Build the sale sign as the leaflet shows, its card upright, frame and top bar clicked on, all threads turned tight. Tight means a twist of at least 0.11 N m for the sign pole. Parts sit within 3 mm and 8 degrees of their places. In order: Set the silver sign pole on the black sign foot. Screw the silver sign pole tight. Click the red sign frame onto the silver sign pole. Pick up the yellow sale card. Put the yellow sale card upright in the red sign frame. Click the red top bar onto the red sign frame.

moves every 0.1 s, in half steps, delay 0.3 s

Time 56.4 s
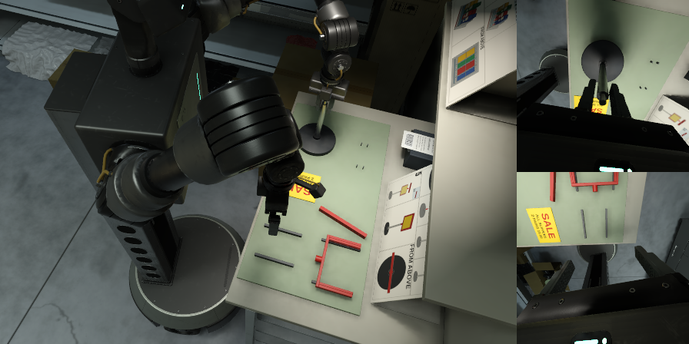C557 R513712361500600500489500401110e497592326 L558742469500600500596500472026e537649520

L500500500500380500500
L497500499500380500500e500498500
L499498498498380501500
L500498500500380500500
L501500502500404500500e500506504
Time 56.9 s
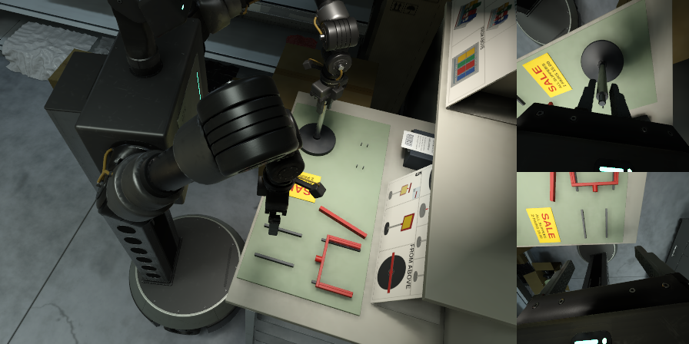C557 R514712361500600500489500401110e497592326 L558742469500600500573500569026e537649520

L500500500500448500500
hold
hold
L500500500500502500474
hold
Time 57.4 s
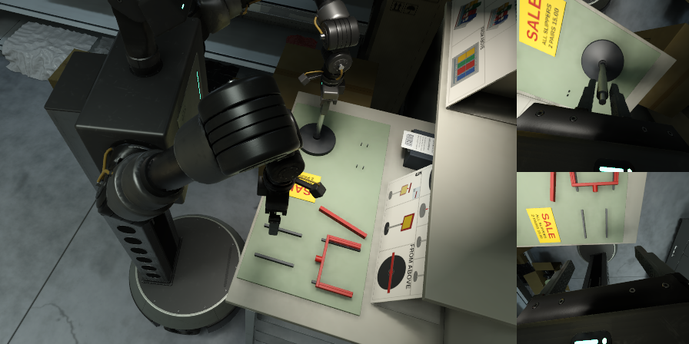C557 R514712361500600500489500401110e497592326 L558741469500600500507500600026e537650521

hold
hold
L498500501
hold
L498500501500524500500
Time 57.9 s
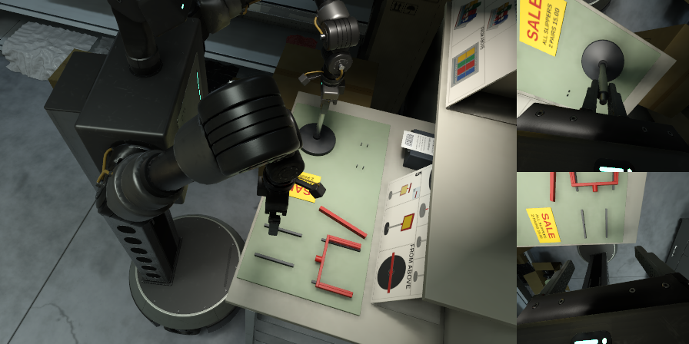C557 R514712361500600500489500401110e497592326 L558741469500600500507500600017e537650521

L500500500500568500500
L500500500500604500500e499490498
L498500501500618500500
L498500501500620500500
L500500500500620500500e500486494
L500500500500620500500
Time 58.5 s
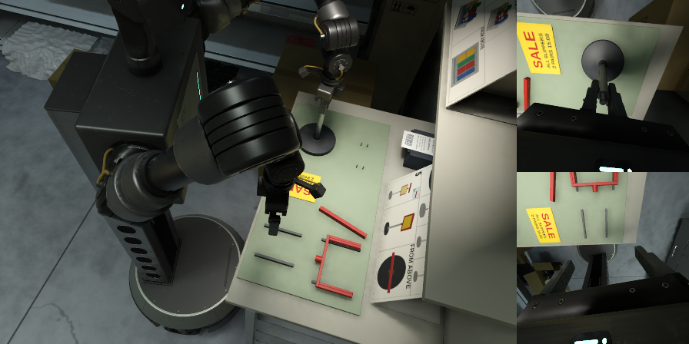C557 R514712361500600500489500401110e497592326 L558742469500600500554500584017e537649521

L499500503500620500500
L501500502500622500500
L501500502500622500500e500486494
L501500502500620500500
L501500502500620500500
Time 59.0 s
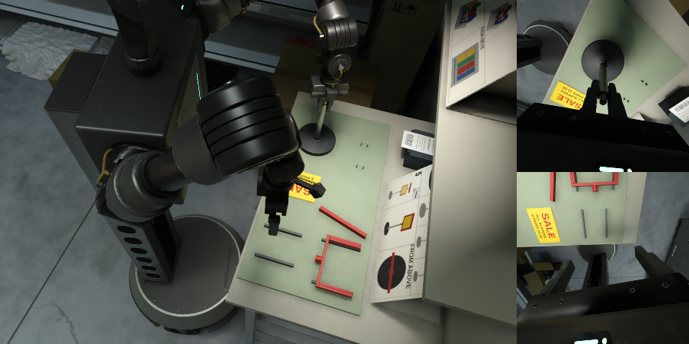C557 R513712361500600500489500401110e497592326 L558742469500600500600500497017e536647520

L501500502500620500500
L501500502500620500500e500486494
L501500502500620500500
L503500501500620500500
L503500501500620500500
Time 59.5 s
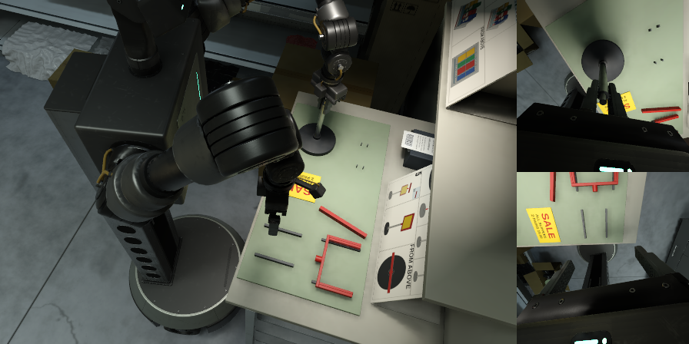C557 R513712361500600500489500401110e497592326 L558742469500600500549500413017e536644519

L502498499500620500500e500500500
L502498499500622500500
L502498499500620500500
L502498499500620500500
L502498499500620500500
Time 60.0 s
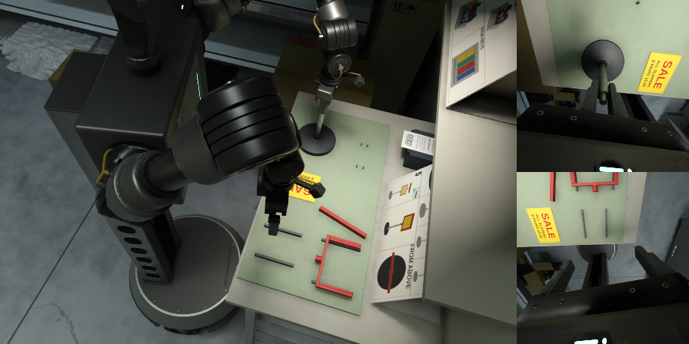C557 R513712361500600500489500401110e497592326 L558742469500600500450500413017e536642518

L502498499500622500500e500504504
L500498500500620500500
L500498500500620500500
L499498498500620500500
L499498498500622500500
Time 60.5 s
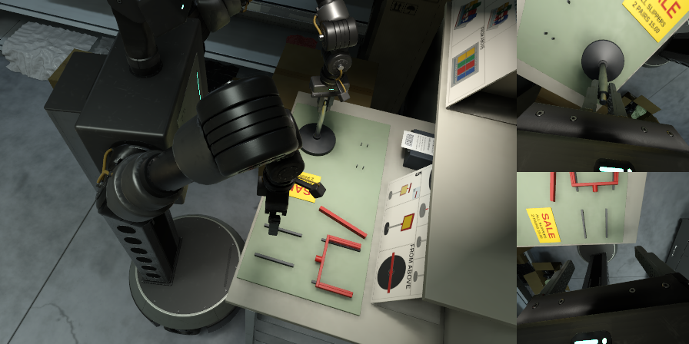C557 R514712361500600500489500401110e497592326 L558742469500600500400500499017e536642518

L499498498500622500500
L499498498500596500500e500486494
L500498500500552500500
hold
hold
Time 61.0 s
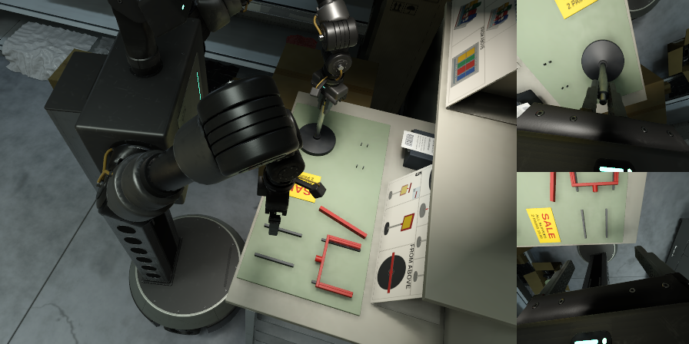C557 R514712361500600500489500401110e497592326 L558742469500600500448500585017e536641517

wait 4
L497496499
hold
hold
hold
L498496501500500500510
L498496501500500500509
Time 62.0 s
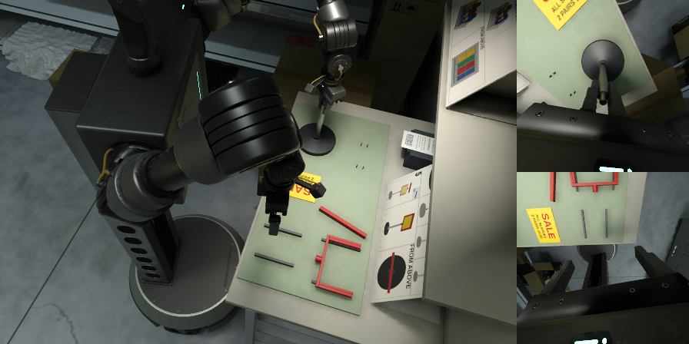C557 R514712361500600500489500401110e497592326 L558742469500600500459500591017e536640517

hold
hold
L500500500500492500500
L500500500500454500500
L500500500500412500500
L500500500500386500500
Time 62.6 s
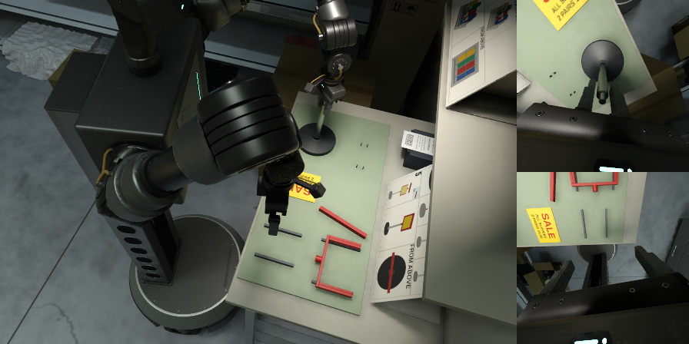C557 R513712361500600500489500401110e497592326 L558741469500600500459500591026e536640517

L500500500500382500500e500512506
L500500500500380500500
L500500500500380500500e500506504
L499500498500380500500
L499500498500380500500
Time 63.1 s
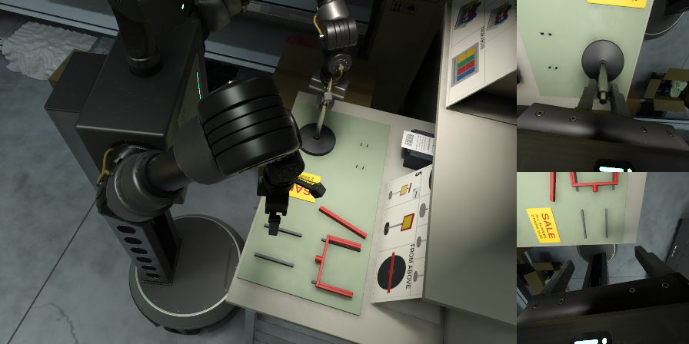C557 R514712361500600500489500401110e497592326 L558741469500600500406500534026e536642518

L500500500500380500500
L500500500500378500500e500508504
L498500501500378500500
L498500501500380500500
L500500500500382500500
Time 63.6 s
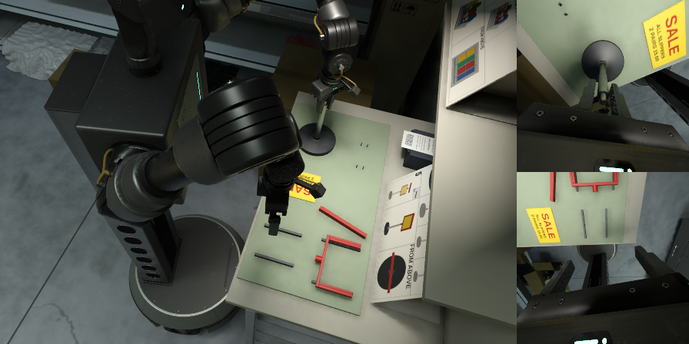C557 R514712361500600500489500401110e497592326 L558741469500600500422500437026e536645519

L500500500500380500500e501506502
L500500500500380500500
L500500500500380500500
L500500500500380500500
L499498498500380500500e501504497
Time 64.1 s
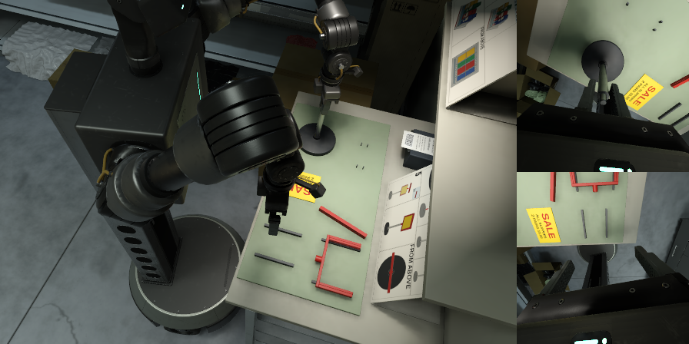C557 R514712361500600500489500401110e497592326 L558741469500600499515500401026e536648521

L498500501501380502500e501486491
L499500498501382502500
L500498500500380500500e500496496
L499500498500380500500
L500500500500380500500
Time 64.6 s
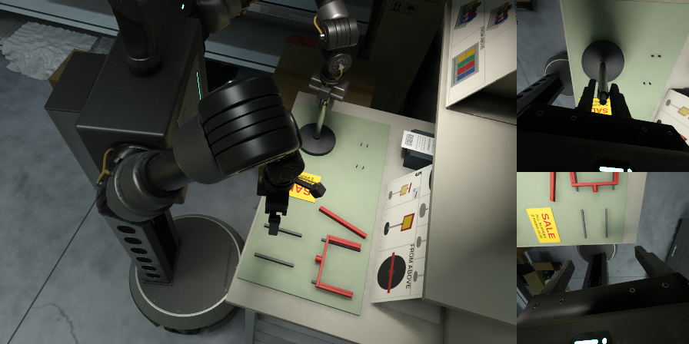C557 R514712361500600500489500401110e497592326 L558741469500600500592500462026e536649521

L500500500500378500500e501506502
L501500502500380500500e500486494
L500498500500380500500
L498498501500380500500
L497500499500388500500e501508502
